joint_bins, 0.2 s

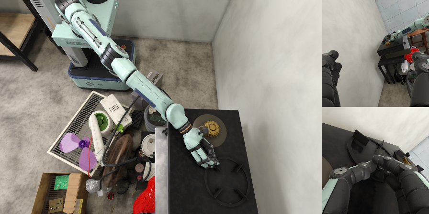R joints 49 71 26 27 50 -12 -26, 794 -927 739, 68 -67 -28, -48 -71 52, 0, tips 0 -8 175, 15 2 176, -15 8 177. L joints -16 13 -21 126 71 74 -95, 557 37 1011, 39 -92 -7, -86 -34 -38, 152, tips 0 92 177, 15 -91 178, -15 -91 178. Torso joints 287. Camera 533 -1012 1481, 2 41 -91, 100 5 5

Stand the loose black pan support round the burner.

133 109 122 162 142 119 127 0 128 131 126 128 126 127 128 126 127 128 128 128 128 128 128 128 255 128 128 128 128 128 128 128 128 128 128
